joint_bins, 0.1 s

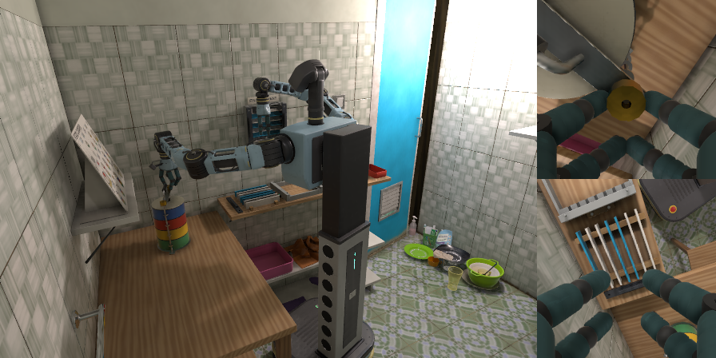R joints 118 19 -85 91 -63 103 113, 404 -19 450, 0 0 -100, -80 60 1, 22, tips 19 -19 131, 19 19 131, -19 19 131, -19 -19 131. L joints 76 50 -62 61 73 -100 -163, 567 427 255, 0 0 -100, 98 18 0, 21, tips 19 18 131, 19 -19 131, -19 -6 127, -19 7 127. Torso joints 756. Base. Camera -806 987 817, 71 -60 -37, -66 -75 -5

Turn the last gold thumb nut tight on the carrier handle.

128 128 128 128 128 128 128 51 128 128 128 128 128 128 128 128 128 128 128 128 128 128 128 127 128 128 130 14 128 131 130 128 122 130 128 128 128 128 127 129 128 128 128 128
